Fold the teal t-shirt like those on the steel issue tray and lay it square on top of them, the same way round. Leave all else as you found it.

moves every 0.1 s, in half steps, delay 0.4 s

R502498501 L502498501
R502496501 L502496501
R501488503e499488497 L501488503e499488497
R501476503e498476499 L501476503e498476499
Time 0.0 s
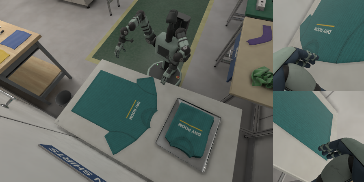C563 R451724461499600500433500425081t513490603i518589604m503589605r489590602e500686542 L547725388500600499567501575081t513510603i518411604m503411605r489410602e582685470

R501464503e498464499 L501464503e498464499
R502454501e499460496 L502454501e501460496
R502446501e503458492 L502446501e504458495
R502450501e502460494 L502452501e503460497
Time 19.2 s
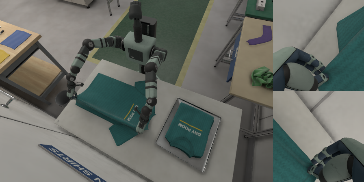C563 R354740359500600500456500410000t513533603i517546606m502545604r489540603e395674444 L492739290500600500544500590000t514464603i519452605m505452605r490457602e516675379

Rm499489495
hold
hold
Ri498475487m500489494
Rr500499500
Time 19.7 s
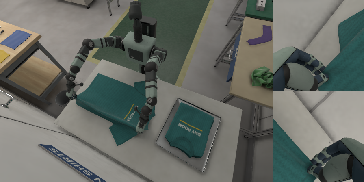C563 R354740359500600500456500410000t514533604i517546606m505545604r489539603e395674444 L492738290500600500544500590000t514464603i519452605m505452605r490457602e516675379

Rt504535478
hold
hold
hold
R501508503
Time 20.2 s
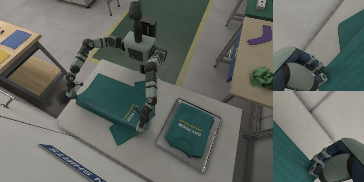C563 R354740359500600500456500410000t514533604i518546606m504544605r489539603e395674444 L492738290500600500544500590000t514464603i519452605m505452605r490457602e516675379

R504518501
R504524501
R504522501
hold
R501502503
hold
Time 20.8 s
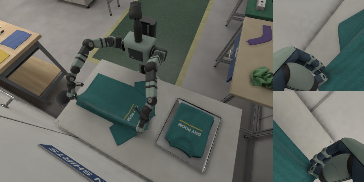C563 R354742359500600500456500410000t514533604i518545606m504544605r489538603e395675444 L492738290500600500544500590000t514464603i519452605m505452605r490457602e516675379

hold
hold
hold
R503500503t504535479
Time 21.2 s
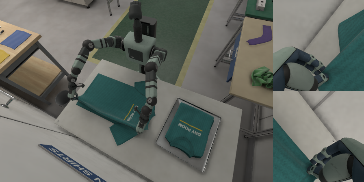C563 R354745358500600500456500410000t514533604i518545606m504544605r489538603e395676444 L492738290500600500544500590000t514464603i519452605m505452605r490457602e516675379

R503502503t502527486i498483492m500495497r499505501
R501502503t500503498i499503499m500510500r499515502
R501504503t498480501i499518500m500523501r499529500
R501504503t498474501i499523500r500523499
Rt499475500i500521499m500516500r501513498
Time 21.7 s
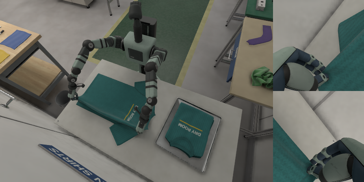C563 R354745359500600500456500410000t514533604i518545606m504544605r489538603e395676444 L492738290500600500544500590000t514464603i519452605m505452605r490457602e516675379

R501500503t500489499i500510499r501508499
hold
hold
hold
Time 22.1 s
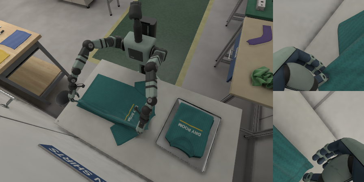C563 R354746359500600500456500410043t512511605i517566606m503567606r489565603e394677443 L492738290500600500544500590000t514464603i519452605m505452605r490457602e516675379

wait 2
R506500506e494506504
R512502515
R519504526
R526506535
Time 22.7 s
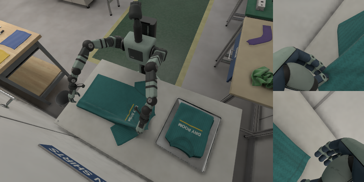C563 R354746359500600500456500410049t513508604i517570605m503570605r489570603e394677443 L492738290500600500544500590000t514464603i519452605m505452605r490457602e516675379

R534506544
R536508549
R537512551
R536516549
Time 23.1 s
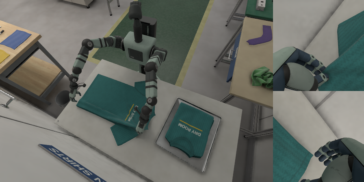C563 R357748362500600500456500410049t513508604i517570605m503570605r489570603e392674449 L492738290500600500544500590000t514464603i519452605m505452605r490457602e516675379

R530524540
R523532531
R514540520
R507542511
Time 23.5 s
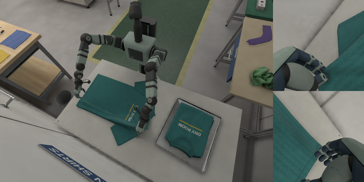C563 R364750372500600500456500410049t513508604i517570605m503570605r489570603e391668457 L492738290500600500544500590000t514464603i519452605m505452605r490457602e516675379

R504532506
R502518505
R501506503
hold
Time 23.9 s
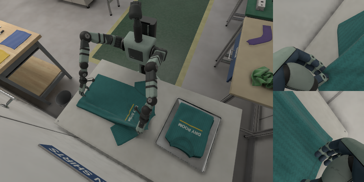C563 R368756378500600500456500410049t513508604i517570605m503570605r489570603e389669459 L492738290500600500544500590000t514464603i519452605m505452605r490457602e516675379

Rt500501501
hold
R502504505
R506504508 L502498505e495508496
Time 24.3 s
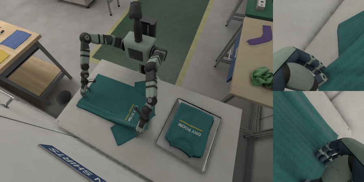C563 R368761378499600500455499410049t513508604i517570605m503570605r489570603e388671458 L492738290500600500544500590000t514464603i519452605m505452605r490457602e516675379

R507506515 L506500508
R513506528 L507500515
R518506540m500499501 L510500520
R523506550i501500501 L510500527
R525506555t501498500 L511502529
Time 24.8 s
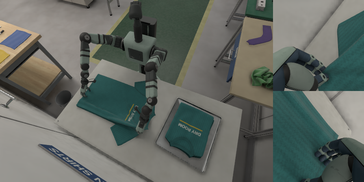C563 R369761379499600500456500410048t512510605i517570605m503570605r489570603e388671459 L492738290500600500544500590000t514464603i519452605m505452605r490457602e515675379

R527506556e488498540 L513502530
R526506558t500497500i500499500e488500540 L513502528
R526506558e491496537 L511504529
R527506556e494494536 L513502528
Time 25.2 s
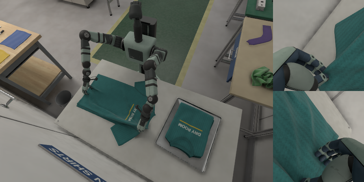C563 R372761385499600499456499410047t512511605i518570605m503571605r489570603e387668464 L494739294500600499544500590000t514464603i519452605m505452605r490457602e513672382

R525508551e495498532 L512502525
R520506545m500498500e497498527 L511502523
R515506535t499497499i500499499e498500518 L507502515
R509508522e497502509 L503500510
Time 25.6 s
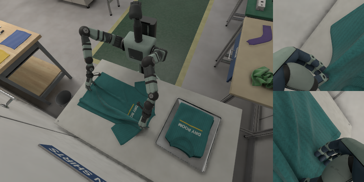C563 R378760398499600499456499410048t513509605i518570606m503570606r489570603e385667476 L497740300500600499544500590000t514464603i519452605m505452605r490457602e510667387

R504506514e497502501 L502500505
R503506510m500499500e499502497
Ri499500500e499502496
Rt499499500
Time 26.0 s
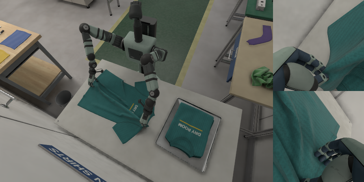C563 R382761405499600499456499410048t513509604i518569605m503570605r489570603e385666481 L499741304500600499544500590000t514464603i519452605m505452605r490457602e509666389

hold
Rt500500501i500501500
Rm500500501
Ri500501501
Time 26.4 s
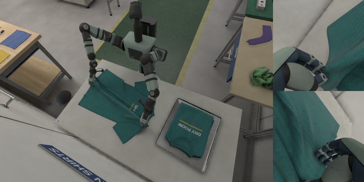C563 R382761406499600499456499410049t513508604i517569605m503569605r489570603e385666481 L499741305500600500544500590000t514464603i519452605m505452605r490457602e509666389

Rm501501500
R501500504501500498500t500495500i500505500m501505500r500504500
R499492502t500490500i500510500m501509500r500508500
R497476497500500500500t500485499i501514499m500514500r500510500
R497460490m500512499r500509499
R491460478497500501500t500496500i500504500m499505500
R482470460i500499500m499500500
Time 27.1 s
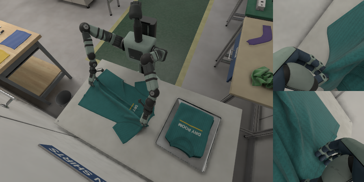C563 R382760406500600500456500410057t513504605i517575606m504574605r489574603e385666482 L499741305500600500544500590000t514464603i519452605m505452605r490457602e509666389

R474482446
R471492437t500501500i500499500
R470496434m500499500
R470496434
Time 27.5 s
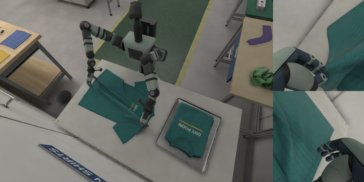C563 R380753401499600498456498410076t513495604i518584605m503584605r489583602e388663481 L499741305500600499544500590000t514464603i519452605m505452605r490457602e509666389

R469496436
R469498438
R475508449
R483520462
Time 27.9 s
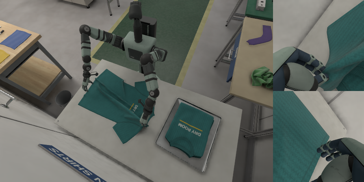C563 R374752389500600499456499410074t513496605i518583605m503583605r489583602e389664472 L499741304500600500544500590000t514464603i519452605m505452605r490457602e509666389

R490524480
R496520494
R500510500
hold
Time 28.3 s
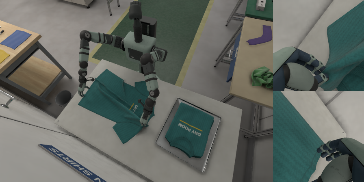C563 R368753376500600499456499410074t513496604i518583605m503583605r489583602e390668460 L499741304500600500544500590000t514464603i519452605m505452605r490457602e509666389

R502500501
hold
hold
R501500503
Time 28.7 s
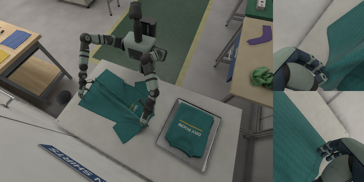C563 R367757374500600499456499410074t513496604i518583605m503583605r489583602e389671456 L499741305500600500544500590000t514464603i519452605m505452605r490457602e509666389

R501506503
R501512503
R501516503
R501514503
R501512503
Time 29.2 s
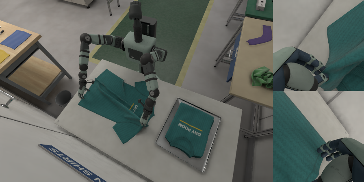C563 R367758374500600498456498410074t513496604i518583605m503583605r489583602e389671456 L499741305500600500544500590000t514464603i519452605m505452605r490457602e509666389

R502506501
R501506503
Rt500501500
hold
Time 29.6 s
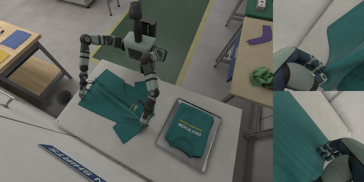C563 R367761374500600498456498410074t513496604i518583605m503583605r489583602e389673455 L499741305500600500544500590000t514464603i519452605m505452605r490457602e509666389

Rt500502500i500499500m500499500r500498500
Rt500505500i500495500m500495500r500495500
Rt500507500i500495500m500494500r500494500
Rt500507500i500495500r500494500
Rt500508500i500494500m500494500r500494500
R501506503t500507500i500494500m500495500r500494500
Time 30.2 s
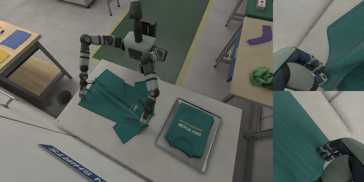C563 R367761374499600498456498410074t512495604i518582605m503582605r489582602e389673455 L499741305500600500544500590000t514464603i519452605m505452605r490457602e509666389

Rt500507500i500494500m500495500r500494500
Rt501508501i500494501m500495501r500494500
Ri500494500m500495501r500495500
Rt501507501m500495501r500495500
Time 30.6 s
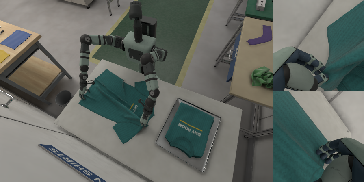C563 R367761374499600498456498410060t512502604i518574605m503575605r489573602e389673455 L499741305500600500544500590000t514464603i519452605m505452605r490457602e509666389

Ri500496500m500495500r500495500
Ri500495500m500495500r500495500
Ri500495500m500495500r500496500
Ri500495500m500495500r500496500
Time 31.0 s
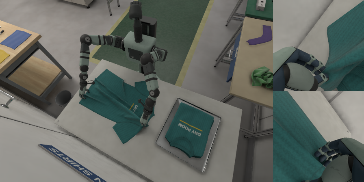C563 R367761374499600498456498410049t512507605i518569605m503569605r489567602e389673455 L499741305500600500544500590000t514464603i519452605m505452605r490457602e509666389

Ri500495500m500495500r500496500
Rt500499500i500495500m500495500r500496500
Ri500495500m500495500r500496500
Ri500495500m500495500r500496500
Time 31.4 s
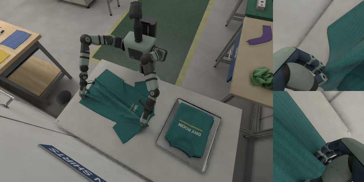C563 R367761374500600498456498410044t512508605i518564605m503564605r489562602e389673455 L499741305500600500544500590000t514464603i519452605m505452605r490457602e509666389

Ri500495500m500495500r500496500
Ri500494500m500496500r500496500
Ri500494500m500496500r500496500
Ri500494500m500496500r500496500
